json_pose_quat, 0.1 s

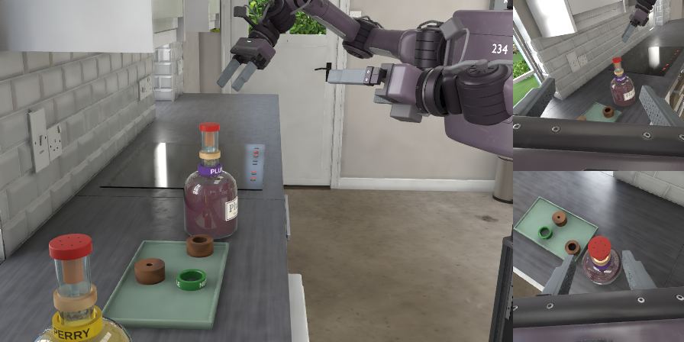R 524 -404 1269, 66 14 -74, 21 -98 0, 60. L 473 92 1322, 34 -94 -7, -89 -30 -34, 110. Camera 943 849 1441, -35 -89 -28, -93 36 1
{"right": {"position": [0.524, -0.404, 1.269], "rotation": [0.037, -0.928, -0.097, -0.357], "gripper": 0.060}, "left": {"position": [0.473, 0.092, 1.322], "rotation": [0.289, 0.517, -0.518, 0.617], "gripper": 0.110}}

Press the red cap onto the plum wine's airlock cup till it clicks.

{"done": true}
